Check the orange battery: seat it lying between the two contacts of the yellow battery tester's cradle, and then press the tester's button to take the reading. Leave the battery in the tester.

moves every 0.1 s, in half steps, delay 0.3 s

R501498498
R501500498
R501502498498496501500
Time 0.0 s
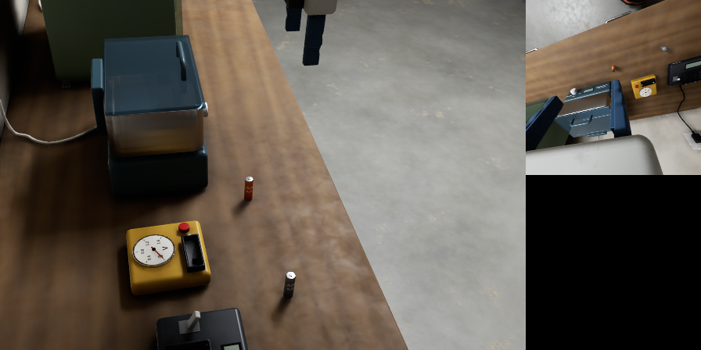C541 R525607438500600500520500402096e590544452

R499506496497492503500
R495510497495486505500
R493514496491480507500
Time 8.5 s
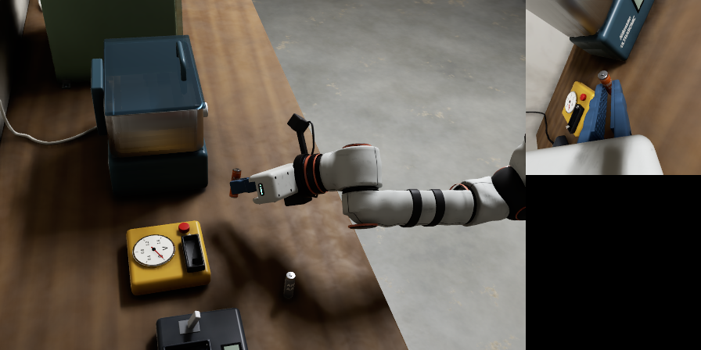C541 R500665432418550530553543573012e610651417

R478488460466500485500
R480488460468500484500
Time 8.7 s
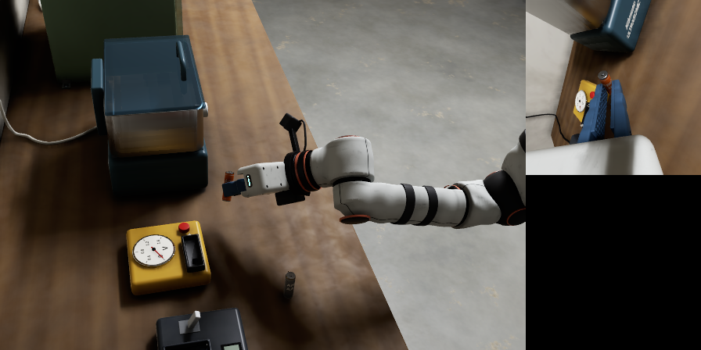C541 R498664428421554527556548567012e605650414

R482490459468500482500
R483492461469498480500
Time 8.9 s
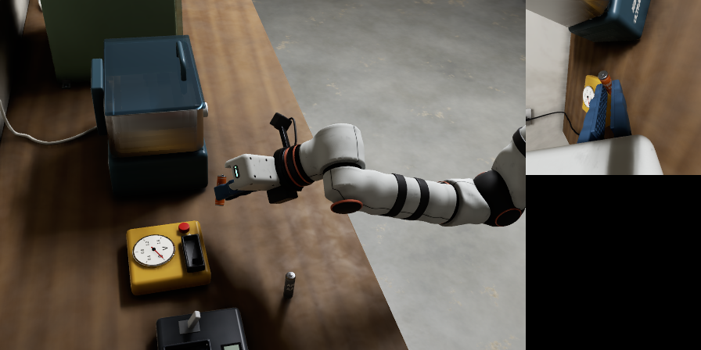C541 R494662423425563519561554558012e599648412

R484494465471496479500
R488496466471496477500
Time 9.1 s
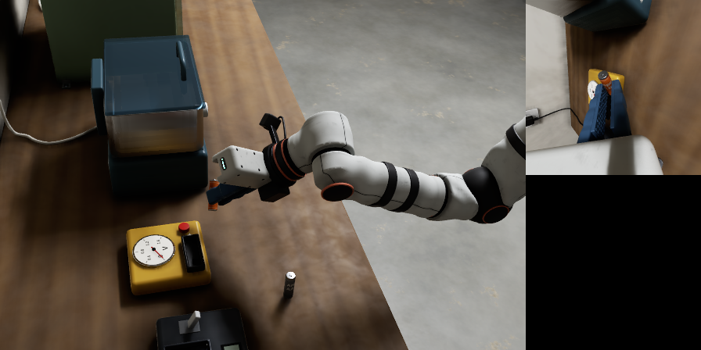C541 R492661418429570511564557551012e594646411

R491498467471496477500
R491500469471496477500
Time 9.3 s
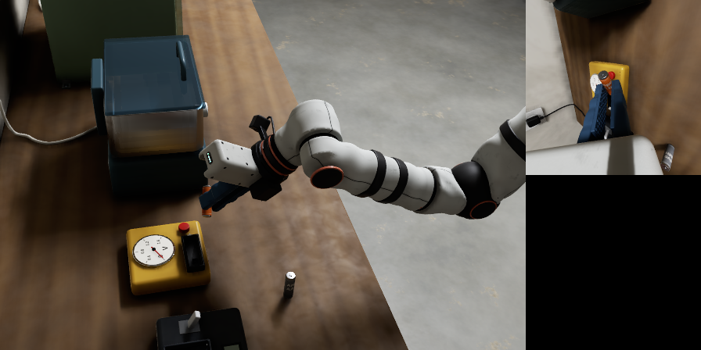C541 R490661414435576502568558545012e588643411

R492500471471496479500
R494500473473496479500
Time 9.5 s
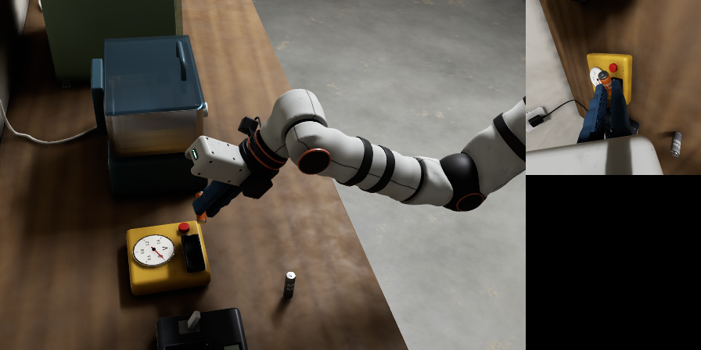C541 R488660411442581492573556539012e583640412

R497502476473496477500
R500504477471498477500
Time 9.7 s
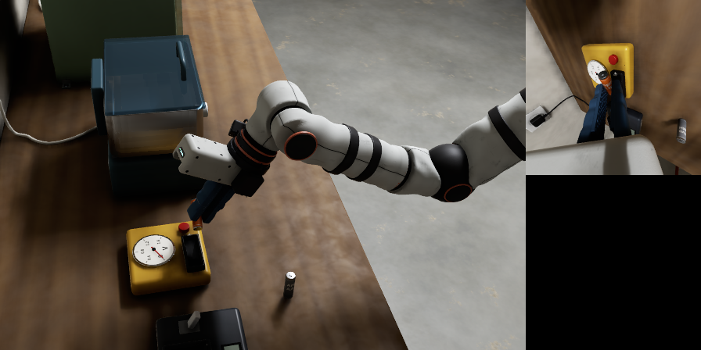C541 R487661407450585482577553534012e578636413

R501504481471498477500
R502506485471498479500
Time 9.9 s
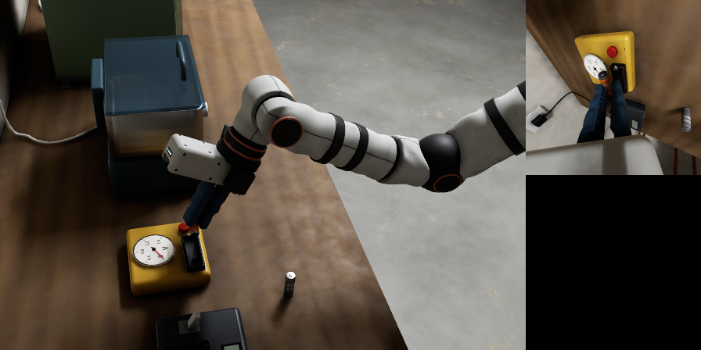C541 R486661404458586472581550530012e574633414

R505508488474500480500
R506506492479502483500
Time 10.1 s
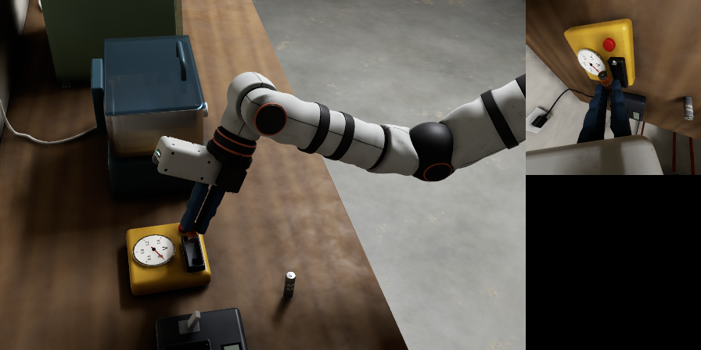C541 R485662402466586462586545525012e571628416

R507504494484502488500
R506502498490500495500
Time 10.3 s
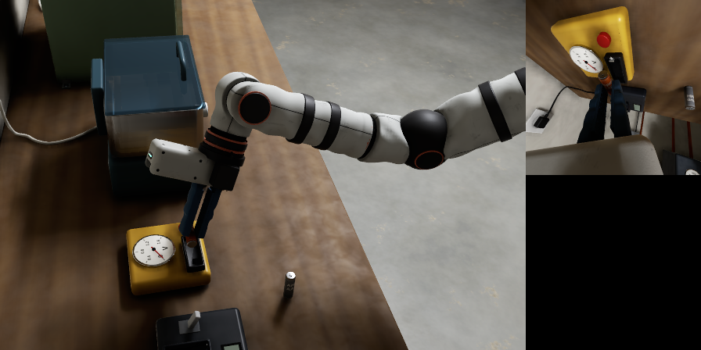C541 R485663400474584453589540522012e567624417

hold
hold
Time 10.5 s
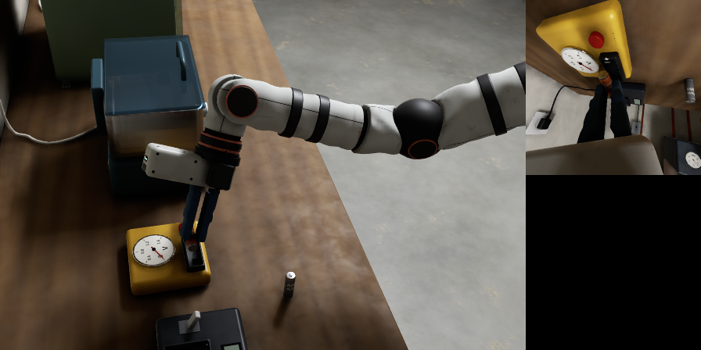C541 R486664399479581445592535518012e565620418

hold
R503498497
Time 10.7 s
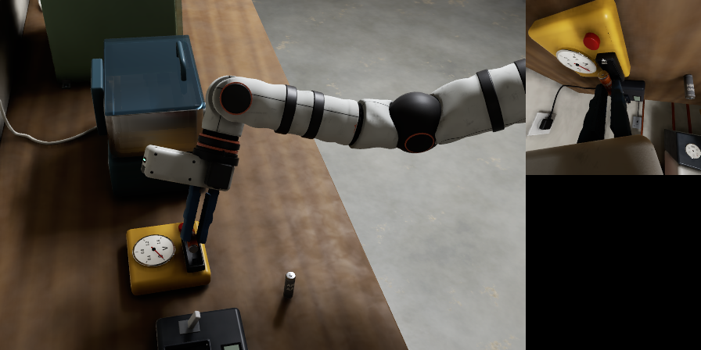C541 R486664399482579442593533516012e564619419

R503500497
R506504498
R506508498
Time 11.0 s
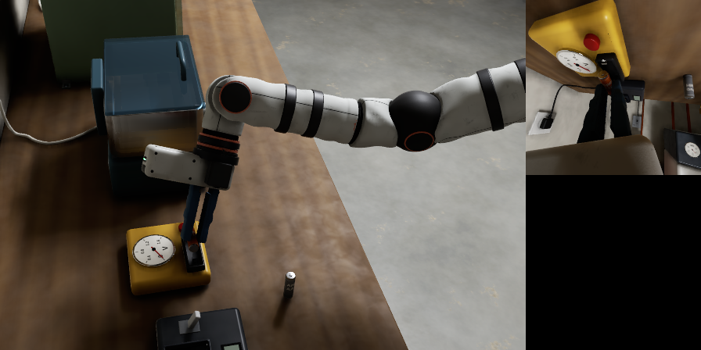C541 R486664399481579442593534516012e564618419

R504508501
R502506501502500501500
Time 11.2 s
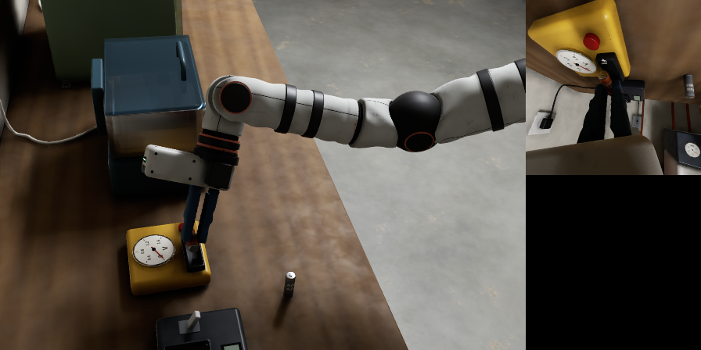C541 R486664399481579442593534516012e564619419

R502506501509502504500
R503508497516502504500
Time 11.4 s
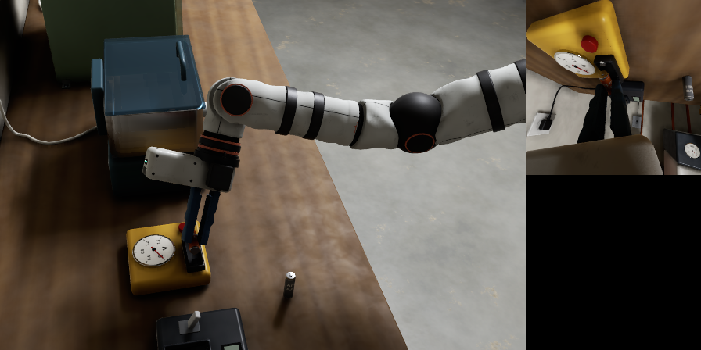C541 R486665399482579442593533516012e564619419

R503508497520500505500
R503508497518500505500
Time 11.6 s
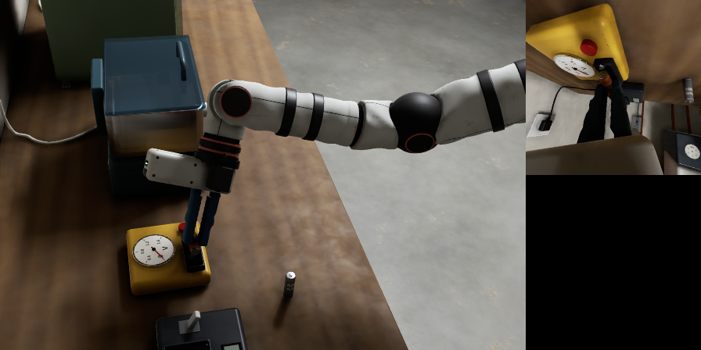C541 R486666399481580442593534516012e564619419

R503506497511500503500
hold
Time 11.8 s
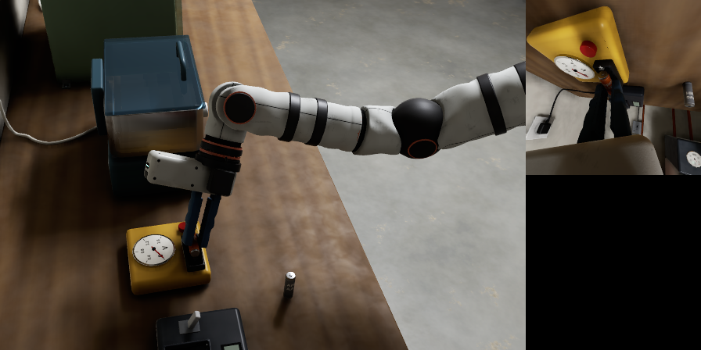C541 R486667399480582447592534517012e565621417

hold
R501502498499500498510
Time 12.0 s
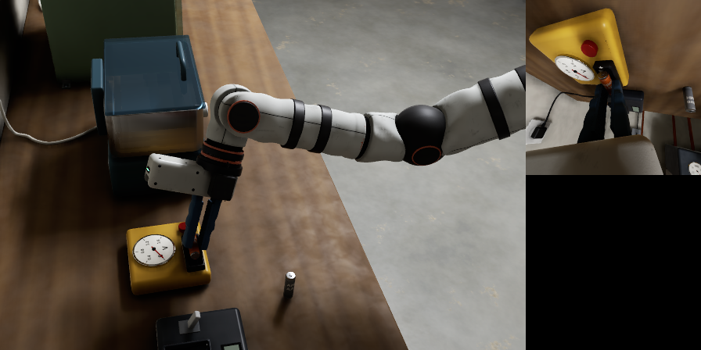C541 R486668399478586453592535520012e566623415

R501502498499500498507
hold
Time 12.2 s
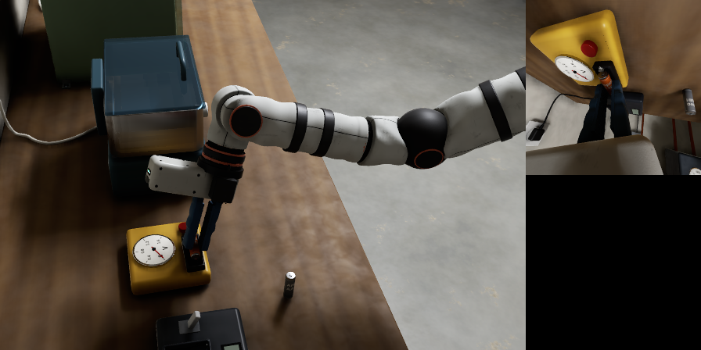C541 R487668399477586455591535521012e567623415

hold
R504498499
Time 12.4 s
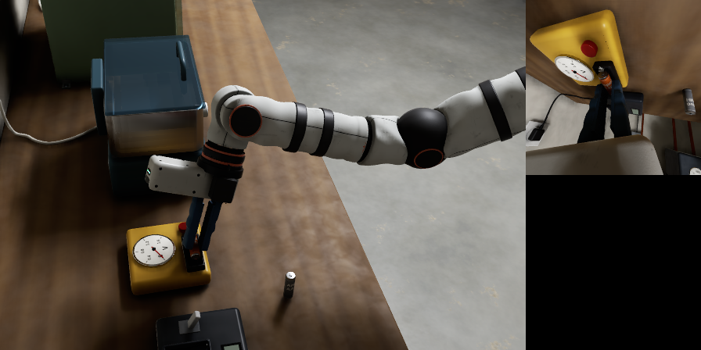C541 R487668399478586455592534521012e566623415

R508488500
R512476499
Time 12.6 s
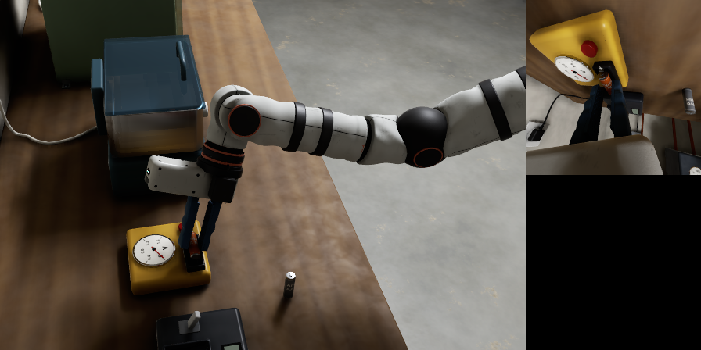C541 R487668399478586455592534521019e566623415

R507476488
R502486477
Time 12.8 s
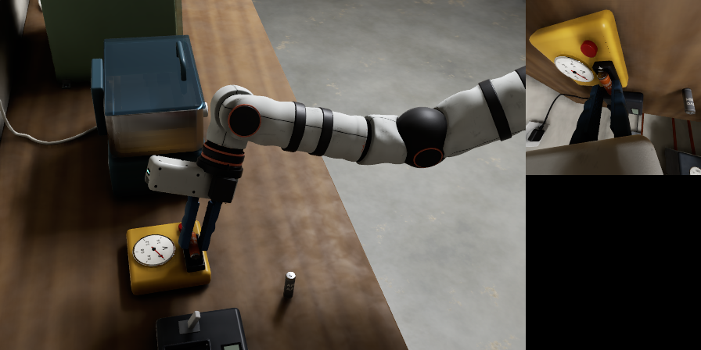C541 R487668399478586455592534521019e566623415

R498494480
hold
